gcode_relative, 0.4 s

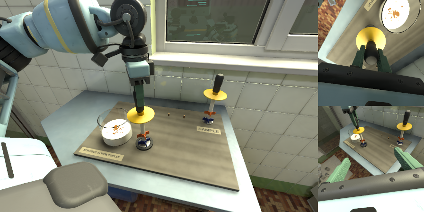R 434 -57 288, 22 89 -39, 98 -21 5, 110. L 435 328 216, 1 0 -100, 52 85 0, 29. Base. Camera 214 58 432, 62 54 -58, 66 -75 0

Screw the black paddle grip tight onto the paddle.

T2 G91 G1 X0.0 Y0.0 Z0.0 A0.0 B0.0 C0.0 S38.7
